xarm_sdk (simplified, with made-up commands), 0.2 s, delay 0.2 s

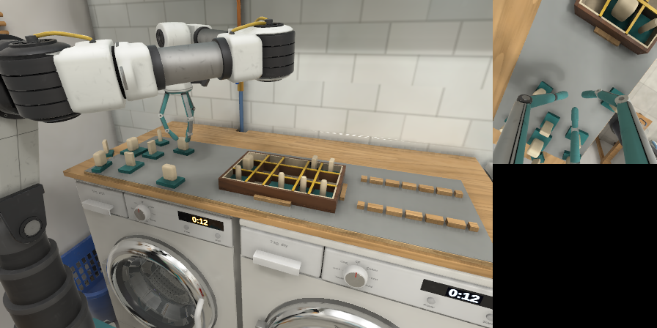R 458 -145 111, 2 1 -100, -100 0 -2, 33, tips 0 -23 200, 20 11 199, -20 11 199. Base. Camera -273 -678 427, 83 36 -43, 39 -92 -2
arm.set_servo_cartesian([457.7, -145.5, 111.4, -178.9, 0.8, -90.2])
arm.set_gripper_position(158)
arm.move_thumb(0.0, -22.6, 199.8)
arm.move_index(19.8, 11.4, 199.4)
arm.move_middle(-19.6, 11.4, 199.3)
base.move(0.0, 0.0, 0.0)

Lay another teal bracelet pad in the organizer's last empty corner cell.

arm.set_servo_cartesian([478.2, -13.5, 110.2, -179.8, 0.4, -90.9])
arm.set_gripper_position(159)
arm.move_thumb(0.0, -22.7, 199.7)
arm.move_index(19.8, 11.5, 199.4)
arm.move_middle(-19.6, 11.6, 199.3)
